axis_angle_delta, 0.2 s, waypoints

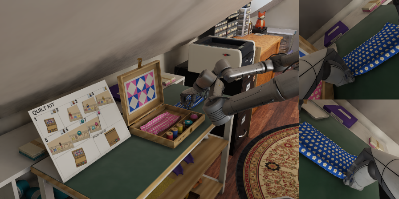R 691 -253 17, -3 0 -100, 100 -1 -3, 0, tips 17 42 134, 17 61 137, 7 47 80, -11 43 71. L 691 -47 17, -3 0 -100, -100 1 3, 0, tips 18 -47 135, 17 -64 136, 7 -48 80, -11 -43 71. Base. Camera 25 1358 738, 51 -76 -40, -83 -55 0

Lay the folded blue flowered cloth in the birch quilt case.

right position: 0.0 0.0 0.5; rotation: 0.08 1.00 0.04 0.3; thumb: 0.1 0.5 0.0; index: 0.1 -0.7 -0.2; middle: 0.0 0.0 0.0; ring: 0.0 0.0 0.0
left position: 0.0 0.1 0.5; rotation: 0.10 0.99 0.03 0.5; thumb: 0.4 -3.5 -1.9; index: 0.7 3.7 -1.8; middle: 0.0 0.0 -0.4; ring: 0.0 0.0 -0.4
base: 0.0 0.0 0.0
